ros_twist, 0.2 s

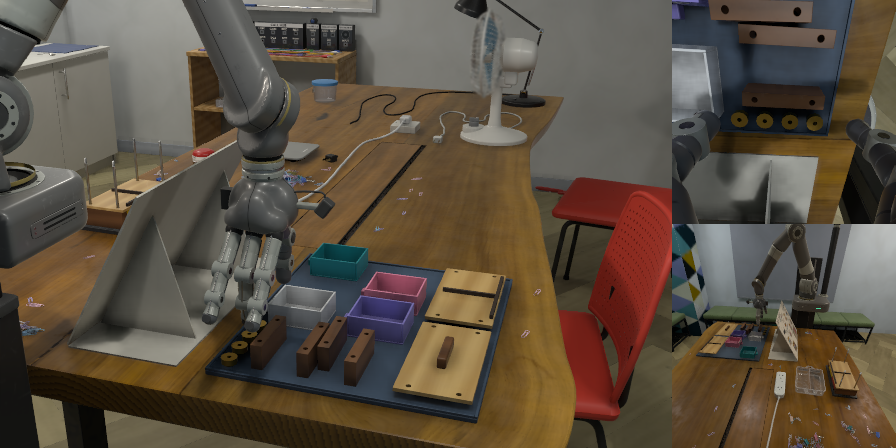R 185 -363 117, 0 1 -100, -100 -1 0, 115, tips 0 -71 176, 30 122 160, 0 68 178, -30 125 157. Base. Camera -765 -788 609, 89 30 -35, 32 -95 0

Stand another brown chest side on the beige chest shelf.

twist: {linear: {x: -0.010, y: -0.009, z: -0.085}, angular: {x: 0.00, y: 0.00, z: -0.04}}
gripper: {position: 0.116}
thumb: {thumb_x: 0.000, thumb_y: 0.000, thumb_z: 0.000}
index: {index_x: 0.000, index_y: 0.000, index_z: 0.000}
middle: {middle_x: 0.000, middle_y: 0.000, middle_z: 0.000}
ring: {ring_x: 0.000, ring_y: 0.000, ring_z: 0.000}
cmd_vel: {linear: {x: 0.000, y: 0.000}, angular: {z: 0.00}}
